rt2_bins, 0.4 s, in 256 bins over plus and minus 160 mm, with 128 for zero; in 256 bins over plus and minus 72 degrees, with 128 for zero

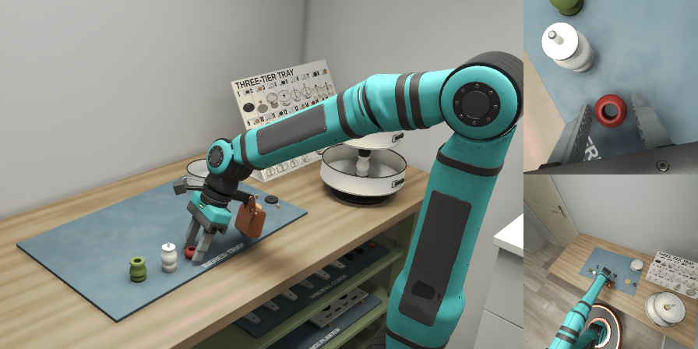R 257 433 777, -20 35 -91, 87 50 0, 45. Camera -835 310 1497, 90 -2 -43, 0 -100 4

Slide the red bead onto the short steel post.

0 128 128 129 128 128 128 253
